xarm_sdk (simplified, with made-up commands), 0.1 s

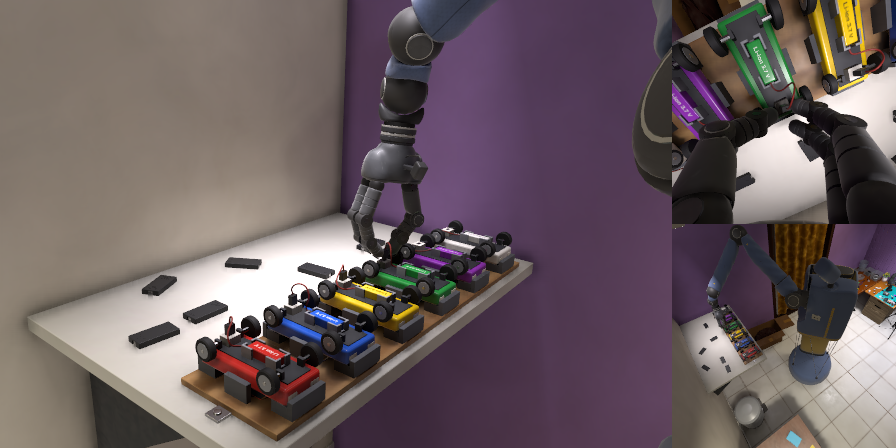R 237 -839 890, 9 11 -99, 92 37 12, 15, tips 0 -19 176, 15 18 178, -15 18 178. Base. Camera 356 109 1231, -4 -95 -31, -100 3 3
arm.set_servo_cartesian([236.7, -839.5, 889.7, 173.1, -3.8, 112.4])
arm.set_gripper_position(82)
arm.move_thumb(0.0, -19.2, 176.3)
arm.move_index(15.2, 18.2, 178.3)
arm.move_middle(-15.2, 17.6, 177.8)
base.move(0.0, 0.0, 0.0)

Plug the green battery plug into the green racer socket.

arm.set_servo_cartesian([236.9, -837.0, 890.1, 176.9, -1.8, 111.2])
arm.set_gripper_position(83)
arm.move_thumb(0.0, -18.9, 176.2)
arm.move_index(15.2, 17.9, 178.4)
arm.move_middle(-15.2, 17.3, 177.3)
